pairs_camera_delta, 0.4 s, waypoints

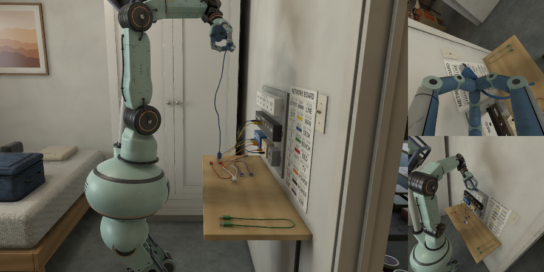R 93 -332 1170, 26 83 -49, -27 55 79, 0, tips 0 -8 131, 8 2 133, -8 2 133. Base. Camera 1344, 1 -97 -23

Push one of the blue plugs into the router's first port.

position x=-3 y=-4 z=-2 rotation rx=+0.0 ry=+0.0 rz=-0.5 grip=+2 thumb thumb_x=+0 thumb_y=+10 thumb_z=-7 index index_x=-19 index_y=-8 index_z=-16 middle middle_x=+19 middle_y=-9 middle_z=-16 | base forward=+0 left=+0 turn_left=+0.0
